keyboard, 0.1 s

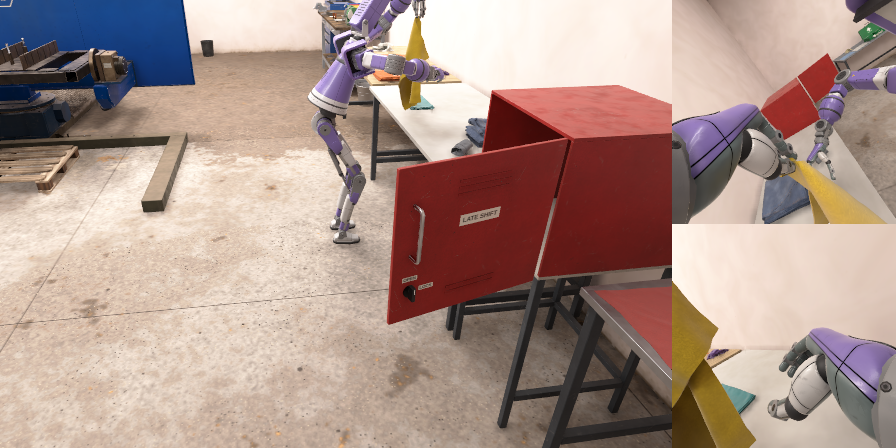R 557 648 2840, -12 58 80, 91 -26 33, 43, tips 15 17 124, 21 76 125, 4 76 125, -13 76 122. L 480 333 3033, 10 92 -37, -24 38 89, 0, tips 17 -39 125, 25 -49 125, 4 -48 125, -13 -47 122. Base. Camera 1742, 0 50 87, 100 0 0

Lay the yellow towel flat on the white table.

R> d1 r6 i1 j1 middle 0 1 0 L> s2 e2
